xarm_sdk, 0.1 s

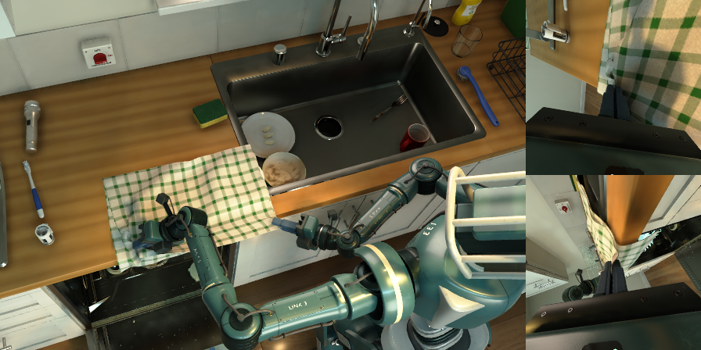R 335 328 934, 66 69 -31, -21 -23 -95, 2. L 385 705 933, 18 67 -72, -6 -73 -69, 2. Camera -150 671 2241, 43 -24 -87, -33 -94 9
right.set_servo_cartesian([335.3, 328.0, 933.5, -108.0, -0.2, -43.6])
right.set_gripper_position(15)
left.set_servo_cartesian([384.6, 705.4, 933.1, -136.5, -5.0, -9.5])
left.set_gripper_position(17)

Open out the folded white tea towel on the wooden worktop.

right.set_servo_cartesian([336.5, 325.5, 933.5, -108.0, -0.3, -43.8])
right.set_gripper_position(0)
left.set_servo_cartesian([382.7, 708.8, 932.7, -141.9, -12.1, -5.7])
left.set_gripper_position(0)
